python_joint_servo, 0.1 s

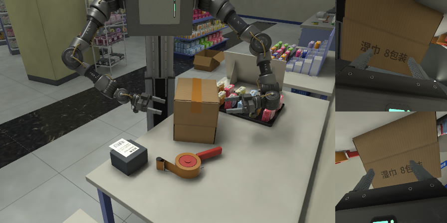R joints 39 33 -106 92 16 15 -136, 377 -4 910, 19 96 -22, -98 21 7, 99. L joints 48 45 -114 46 43 87 -103, 436 330 942, -18 -97 -19, 98 -17 -8, 99. Torso joints 916. Base. Camera 1457 -27 1494, -87 5 -49, 5 100 0
right.servo_j([0.682, 0.582, -1.852, 1.605, 0.285, 0.258, -2.369])
right.gripper.move(0.099)
left.servo_j([0.836, 0.785, -1.996, 0.801, 0.751, 1.510, -1.791])
left.gripper.move(0.099)
torso.move(0.916)
base.move(0.000, 0.000, 0.000)

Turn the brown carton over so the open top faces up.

right.servo_j([0.639, 0.523, -1.862, 1.559, 0.330, 0.284, -2.463])
left.servo_j([0.698, 0.714, -1.862, 0.645, 0.713, 1.605, -1.930])
